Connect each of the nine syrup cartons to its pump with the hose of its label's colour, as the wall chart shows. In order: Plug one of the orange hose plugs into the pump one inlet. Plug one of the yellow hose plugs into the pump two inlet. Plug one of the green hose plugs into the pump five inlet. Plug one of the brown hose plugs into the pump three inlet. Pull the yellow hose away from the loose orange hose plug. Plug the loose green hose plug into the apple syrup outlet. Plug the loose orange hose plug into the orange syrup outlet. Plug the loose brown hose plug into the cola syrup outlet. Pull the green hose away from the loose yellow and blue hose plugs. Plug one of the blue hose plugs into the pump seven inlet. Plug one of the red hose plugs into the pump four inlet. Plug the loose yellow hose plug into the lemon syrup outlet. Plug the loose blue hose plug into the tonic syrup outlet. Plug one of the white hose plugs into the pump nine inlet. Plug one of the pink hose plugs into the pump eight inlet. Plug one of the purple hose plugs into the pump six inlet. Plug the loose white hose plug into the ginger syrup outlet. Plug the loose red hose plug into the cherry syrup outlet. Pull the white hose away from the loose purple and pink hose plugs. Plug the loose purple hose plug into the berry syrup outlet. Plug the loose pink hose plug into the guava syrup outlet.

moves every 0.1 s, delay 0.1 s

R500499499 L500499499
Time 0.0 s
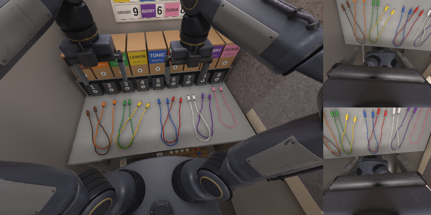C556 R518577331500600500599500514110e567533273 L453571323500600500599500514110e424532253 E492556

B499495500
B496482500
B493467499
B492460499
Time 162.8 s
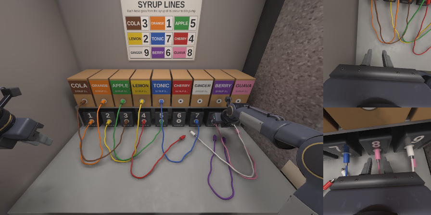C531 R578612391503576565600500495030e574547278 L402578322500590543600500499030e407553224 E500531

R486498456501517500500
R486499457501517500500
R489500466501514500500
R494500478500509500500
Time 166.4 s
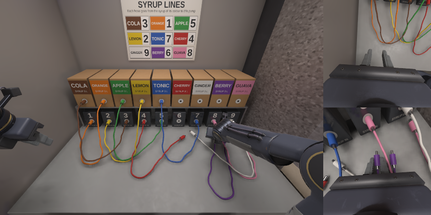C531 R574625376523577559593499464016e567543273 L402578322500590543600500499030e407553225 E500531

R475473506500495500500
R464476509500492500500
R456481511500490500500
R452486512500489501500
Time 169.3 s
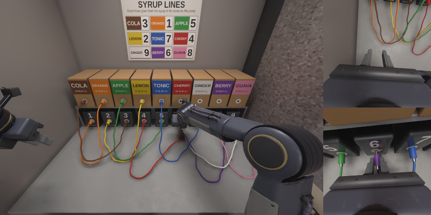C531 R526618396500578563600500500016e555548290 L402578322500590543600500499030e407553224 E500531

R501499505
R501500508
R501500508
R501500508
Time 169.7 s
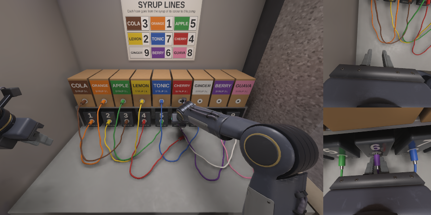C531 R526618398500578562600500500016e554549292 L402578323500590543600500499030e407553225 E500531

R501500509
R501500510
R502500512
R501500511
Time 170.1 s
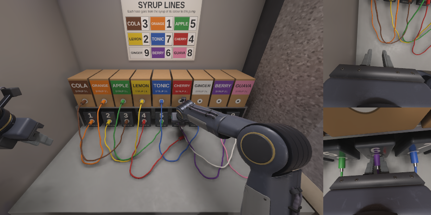C531 R526618400500579562600500500016e554550294 L402578323500590543600500499030e407553225 E500531

R501500513
R501500501500500500500
R501500501502500501500
hold
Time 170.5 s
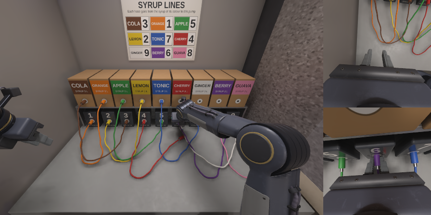C531 R526618400500579561600500500016e554550294 L402578323500590543600500499030e407553225 E500531

R501500502501500500500
hold
hold
R501500500500500500500
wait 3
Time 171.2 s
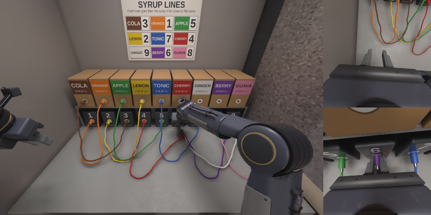C531 R526618399500579562600500500016e554550293 L402578323500590543600500499030e407553225 E500531

R501499499
hold
hold
hold
hold
R501499499500500500513
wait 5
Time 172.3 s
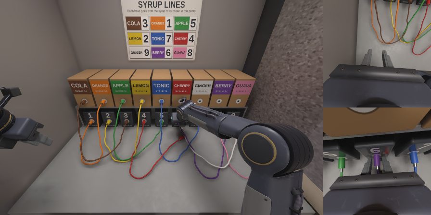C531 R526618399500579562600500500029e554550293 L402578322500590543600500499030e407553224 E500531

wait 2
R500495496501500500500
R501490493
R503485488502497500500
R505484485502493500500
R508488486502489501500
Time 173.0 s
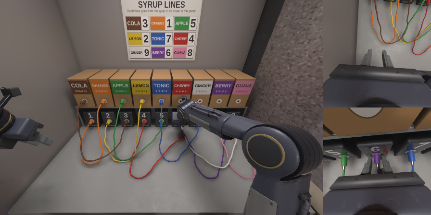C531 R526614396499578563600500502029e556548289 L402578322500590543600500499030e407553224 E500531

R509494489502485501500
R511498491503483501500
R511499492504481501500
R510500492503481501500
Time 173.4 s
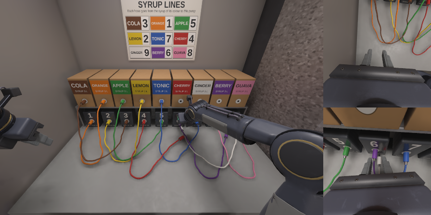C531 R529611392486575564598500522029e566547284 L402578322500590543600500499030e407553225 E500531

R511500492503482501500
R510499492503482501500
R509499493503483501500
R507499494503487501500
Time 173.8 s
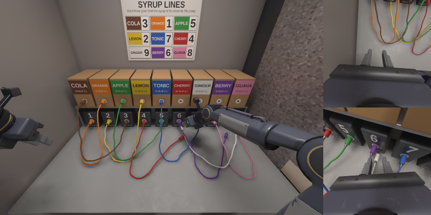C531 R533611389470572562590500544029e577549281 L402578323500590543600500499030e407553225 E500531

R505499496502492501500
R502499497501496501500
hold
hold
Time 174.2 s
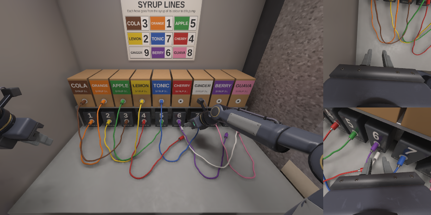C531 R536611387459570559582500558029e582551280 L402578322500590543600500499030e407553225 E500531

hold
hold
R503506500499499499504
R504513501
R501520505
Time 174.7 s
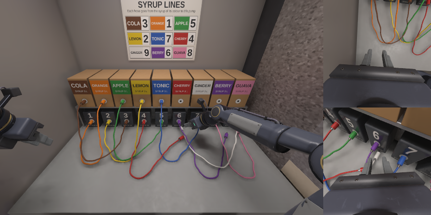C531 R536612387458570558581500559029e582551281 L402578323500590543600500499030e407553225 E500531

R496522508499499500500
R492519508
R490513506
R491507503
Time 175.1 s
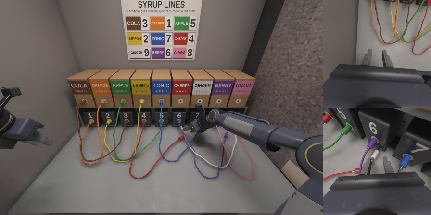C531 R535620390458571556580500560033e583554287 L402578322500590543600500499030e407553225 E500531

R493506502
R494508504
R493510507
R493509507
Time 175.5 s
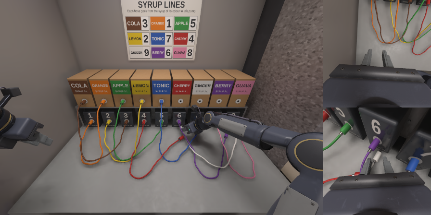C531 R532624392458571556580500560033e581556290 L402578322500590543600500499030e407553224 E500531

R495507505
hold
hold
hold
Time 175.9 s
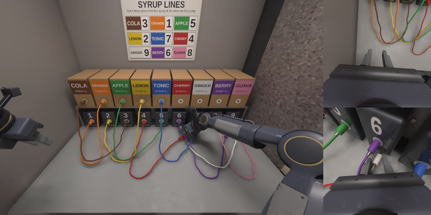C531 R529627395458571556580500560033e580557293 L402578322500590543600500499030e407553224 E500531

R500500500500500500487
hold
R501499500
hold
hold
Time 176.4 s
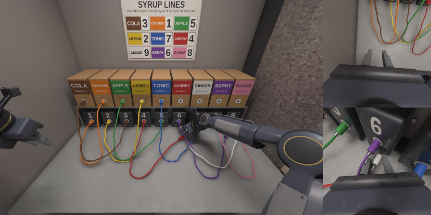C531 R529627395458571556580500560033e580557294 L402578322500590543600500499030e407553224 E500531

hold
R500500500501501500497
hold
hold
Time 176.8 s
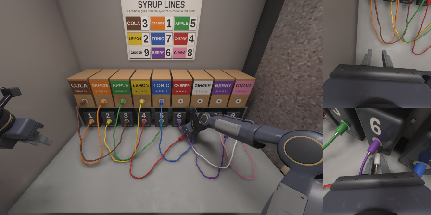C531 R529627395458571557580500559019e580557294 L402578322500590543600500499030e407553224 E500531

hold
R501499500500499500490
R501499500500499500490
R501500499500500500492
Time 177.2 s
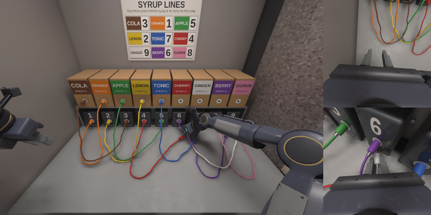C531 R529627395458571557580500560017e580557294 L402578323500590543600500499030e407553225 E500531

R500500499500500500492
R500500499500500500492
hold
hold
R503495495
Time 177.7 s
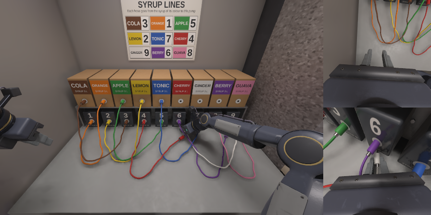C531 R529627395458571557580500560016e580557294 L402578322500590543600500499030e407553224 E500531

R507489490
R512479484
R516472479
R518469478500502500500
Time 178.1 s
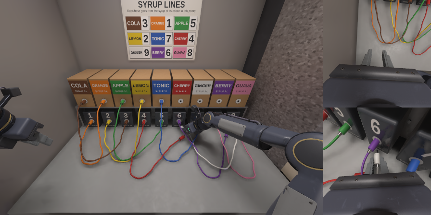C531 R532623392458571557580500559016e582555288 L402578322500590543600500499030e407553224 E500531

R518467480500504500500
R516468488500509500500
R516469497500513500500
R515469502499517500500
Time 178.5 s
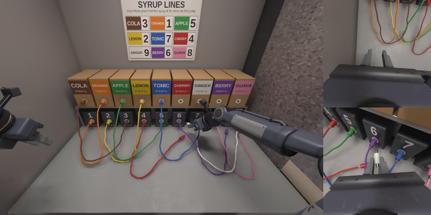C531 R540610384462571560584500554016e582549276 L402578322500590543600500499030e407553225 E500531

R515469505499519499500
R515469505500519499500
R515469506501519500500
R515469506501519500500
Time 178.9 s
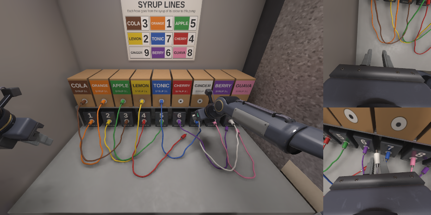C531 R546597386479571567595500530016e577546271 L402578323500590543600500499030e407553225 E500531

R514471506500518500500
R512474508500515500500
R509480511500511500500
R505488511500506500500
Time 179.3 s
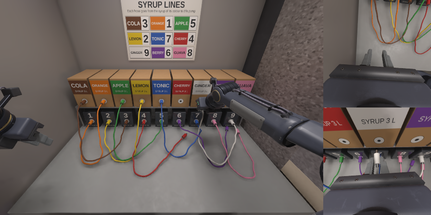C531 R551585389496571570600500505016e573545272 L402578323500590543600500499030e407553225 E500531

R502494509500503500500
R500497504
R500498501
hold
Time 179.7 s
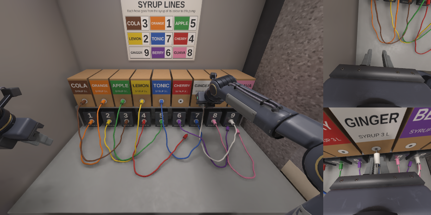C531 R553582393501571570600500499016e571545276 L402578322500590543600500499030e407553224 E500531

hold
hold
hold
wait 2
R500500500501499500500
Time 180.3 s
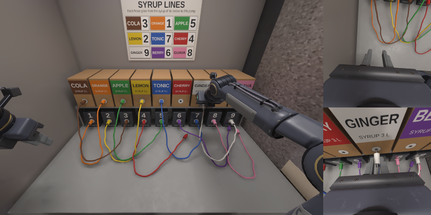C531 R553582393501571570600500499016e571545276 L402578322500590543600500499030e407553225 E500531

R500500502
R500499504500500500500
R500499505
R500499505
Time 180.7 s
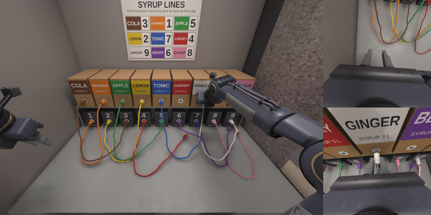C531 R552582395500571571600500500016e571546277 L402578323500590543600500499030e407553225 E500531

R500500506
R501500507
R501500507
R500500508
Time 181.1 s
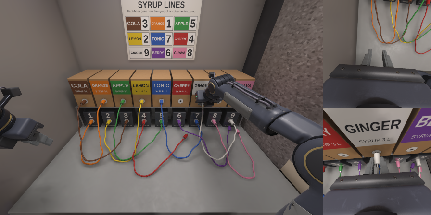C531 R552582397500571570600500500016e571546280 L402578323500590543600500499030e407553225 E500531

R500500510
R501500512
R501500512
R501500512
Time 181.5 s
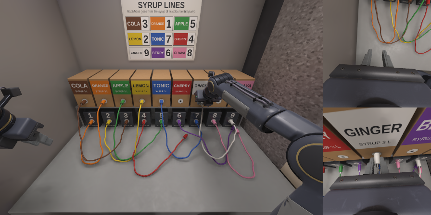C531 R552582399500572569600500500016e570547282 L402578323500590543600500499030e407553225 E500531

R501500514
R500500501500500500500
R500500501502500500500
hold
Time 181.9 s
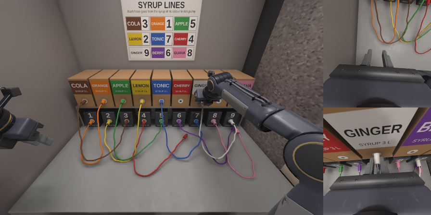C531 R552582398501573569600500499016e570547283 L402578323500590543600500499030e407553225 E500531

hold
hold
hold
R500499499500500500500
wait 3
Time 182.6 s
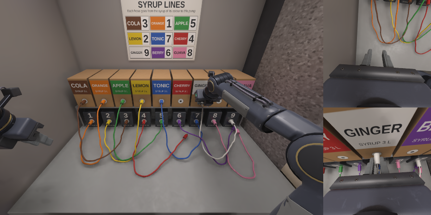C531 R552582398501572569600500499016e570547282 L402578322500590543600500499030e407553225 E500531

R500500499500500500514
hold
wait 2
R501499499
hold
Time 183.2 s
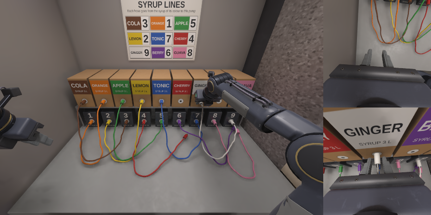C531 R552582398501572569600500499030e570547282 L402578322500590543600500499030e407553225 E500531

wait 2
R500495496501500500500
R500491492502500500500
R497489483502501500500
R493489475501502500500
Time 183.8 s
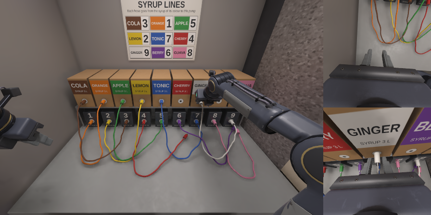C531 R552580396501571570600500499030e570546280 L402578322500590543600500499030e407553224 E500531

R485495467501504500500
R479503464501507500500
R476512464500508501500
R476521467500509501500
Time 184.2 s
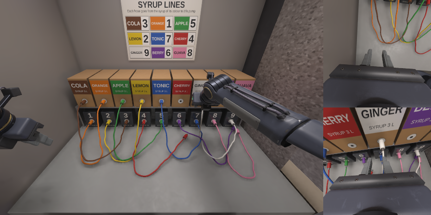C531 R545580383506570571600500492030e571543270 L402578323500590543600500499030e407553225 E500531

R478530474500510500500
R480538480500510500500
R482543484500509500500
R483544486501509500500
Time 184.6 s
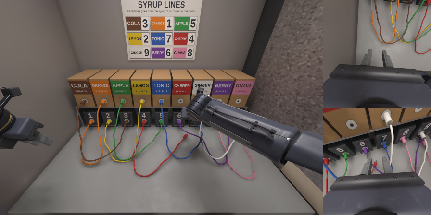C531 R536593373515570570598500478030e569542266 L402578323500590543600500499030e407553225 E500531

R484543487501509501500
R486538489500508501500
R490529492500506500500
R493519494500504500500
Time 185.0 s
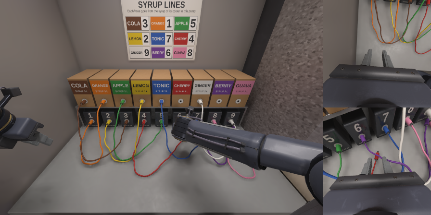C531 R530609369523569569595501468030e564542271 L402578323500590543600500499030e407553225 E500531

R498508496
R500502498
hold
hold
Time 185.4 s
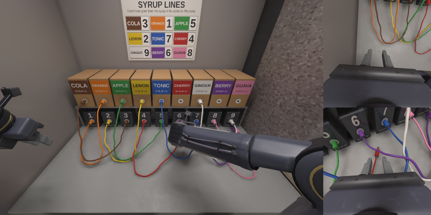C531 R528614367525569568593501464030e561542274 L402578323500590543600500499030e407553225 E500531

R502505505500499500505
R504512511499499500500
R507520517498499500500
R509523521498498501500
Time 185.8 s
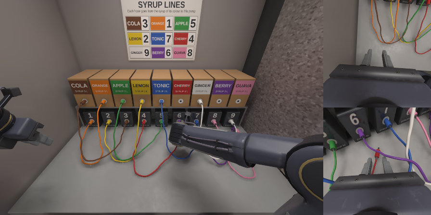C531 R529618370525570567594500465032e560543276 L402578323500590543600500499030e407553225 E500531

R508521519
R507516515
R504510509
R503506506
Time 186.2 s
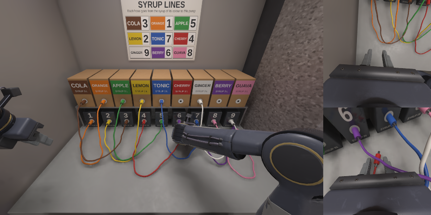C531 R532626378523571566594500467035e558545283 L402578322500590543600500499030e407553225 E500531

R502503502
hold
hold
R500499499500499500465
hold
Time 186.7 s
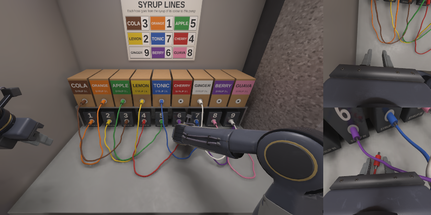C531 R532627379523571567594501467035e557546285 L402578323500590543600500499030e407553225 E500531

R501500499500500500500
hold
hold
hold
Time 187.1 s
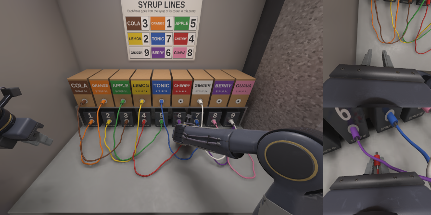C531 R532628379523571567594500467017e557546285 L402578323500590543600500499030e407553225 E500531

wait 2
R498497497
R495495494
R491489488
R488484483
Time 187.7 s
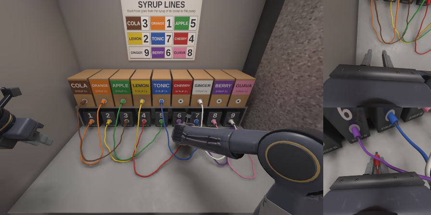C531 R531627378523571567594500467016e557545284 L402578322500590543600500499030e407553225 E500531

R487477477
R488473474
R491469475
R492468480500498500500
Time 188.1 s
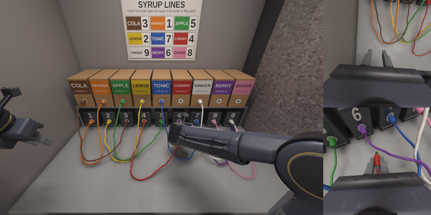C531 R526618370523571567594500467016e559543277 L402578322500590543600500499030e407553225 E500531

R495466495501495499500
R499465512502492499500
R502463528503489500500
R504463537504487500500
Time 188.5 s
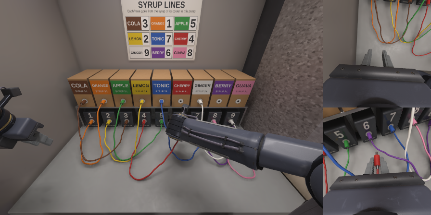C531 R523604367519570569597500474016e563542271 L402578323500590543600500499030e407553225 E500531

R505464540504486499500
R504466538504487499500
R503469535504489500500
R502478529503492500500
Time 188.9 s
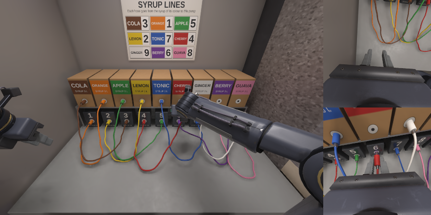C531 R525589384506566575600500493016e564543275 L402578322500590543600500499030e407553225 E500531

R502486521
R502493512
R501497504
hold
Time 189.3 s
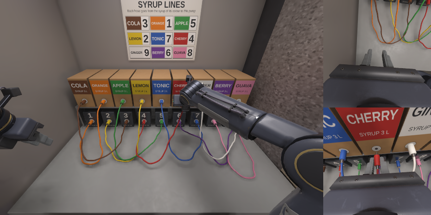C531 R525583393500565576600500500016e564545280 L402578322500590543600500499030e407553224 E500531

hold
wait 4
R501499500
R501499502
R500500503
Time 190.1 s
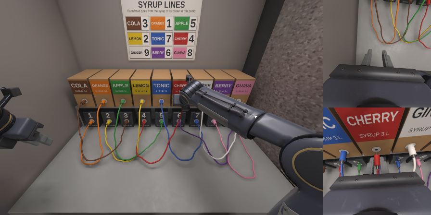C531 R526582394500564577600500500016e563545280 L402578323500590543600500499030e407553225 E500531

R500500504
R501499504
R501499505
R501499505
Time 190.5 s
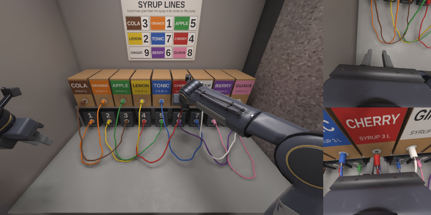C531 R525583396500564576600500499016e563545282 L402578322500590543600500499030e407553225 E500531

R501499505
R501500506
R501500508
R501500508
